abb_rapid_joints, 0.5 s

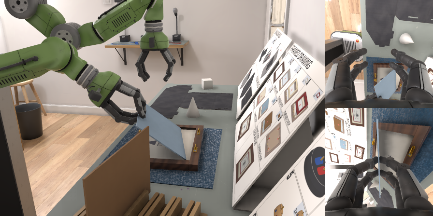R joints -37 -33 31 104 142 64 9, 460 -1 108, 74 20 -64, -62 -17 -77, 0, tips 19 -6 145, 18 6 146, -18 6 145, -18 -6 145. L joints 11 -20 56 83 75 -165 -111, 429 262 147, 0 0 -100, 100 8 0, 54, tips 18 35 146, 18 -35 147, -18 -35 146, -18 35 146. Torso joints 735. Base. Camera 725 -710 383, -26 91 -33, 96 26 -4
T_ROB_R: MoveAbsJ [-36.9,-33.4,30.6,103.5,142.3,64.0,8.9], vmax, fine, tool0;
T_ROB_R: g_MoveTo 0.0;
T_ROB_R: Set_thumb [18.6,-5.9,145.1];
T_ROB_R: Set_index [18.4,6.1,145.9];
T_ROB_R: Set_middle [-18.4,6.4,145.4];
T_ROB_R: Set_ring [-18.4,-5.7,145.5];
T_ROB_L: MoveAbsJ [10.6,-20.5,55.6,83.4,75.0,-164.6,-110.9], vmax, fine, tool0;
T_ROB_L: g_MoveTo 54.0;
T_ROB_L: Set_thumb [18.2,35.1,146.4];
T_ROB_L: Set_index [18.4,-34.9,146.5];
T_ROB_L: Set_middle [-18.4,-35.0,146.5];
T_ROB_L: Set_ring [-18.4,35.2,146.5];
Set_torso [734.7];
Set_base [0.0,0.0,0.0];

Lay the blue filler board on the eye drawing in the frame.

T_ROB_R: MoveAbsJ [-43.6,-23.6,32.2,95.1,126.8,78.5,19.9], vmax, fine, tool0;
T_ROB_R: Set_thumb [18.6,-7.2,145.3];
T_ROB_R: Set_index [18.4,7.1,145.9];
T_ROB_R: Set_middle [-18.4,8.1,145.9];
T_ROB_R: Set_ring [-18.4,-7.6,146.0];
T_ROB_L: MoveAbsJ [10.6,-20.6,55.7,83.5,75.0,-164.7,-110.8], vmax, fine, tool0;
T_ROB_L: g_MoveTo 53.8;
T_ROB_L: Set_thumb [18.8,35.5,146.7];
T_ROB_L: Set_index [18.4,-35.0,146.5];
T_ROB_L: Set_middle [-18.4,-35.1,146.4];
T_ROB_L: Set_ring [-18.4,35.3,146.4];
Set_base [0.0,0.1,0.0];
